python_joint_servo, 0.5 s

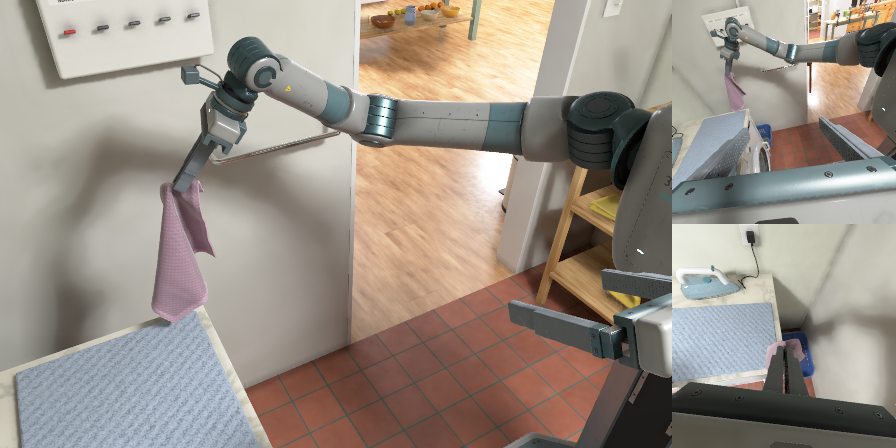R joints 66 57 -32 87 -127 94 26, 732 -583 1233, 56 -16 -81, -27 -96 1, 4. L joints 62 30 -24 128 -75 85 -3, 443 26 1332, -5 -86 -51, -100 7 -3, 128. Torso joints 820. Camera 891 294 1763, -39 -71 -59, -88 48 0
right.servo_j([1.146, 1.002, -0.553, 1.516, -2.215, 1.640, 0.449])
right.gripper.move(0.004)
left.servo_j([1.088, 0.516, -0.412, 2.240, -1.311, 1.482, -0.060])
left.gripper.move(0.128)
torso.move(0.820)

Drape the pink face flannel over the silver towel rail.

right.servo_j([1.116, 1.212, -0.437, 1.675, -2.181, 1.766, 0.595])
right.gripper.move(0.000)
left.servo_j([1.086, 0.517, -0.412, 2.240, -1.312, 1.482, -0.063])
